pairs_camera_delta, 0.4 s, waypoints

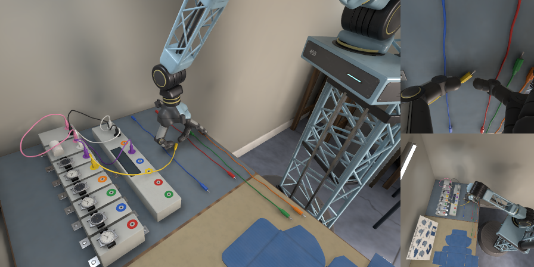R -94 37 906, 2 81 58, 76 -39 52, 22, tips 0 -24 158, 30 124 157, 0 21 160, -30 123 159. Base. Camera 612, 9 -79 -61

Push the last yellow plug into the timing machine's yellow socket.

position x=+0 y=-3 z=-2 grip=-1 thumb thumb_x=+0 thumb_y=+1 thumb_z=+0 index index_x=+0 index_y=+1 index_z=+0 middle middle_x=+0 middle_y=+0 middle_z=+0 ring ring_x=+0 ring_y=+1 ring_z=-1 | base forward=+0 left=+0 turn_left=+0.0
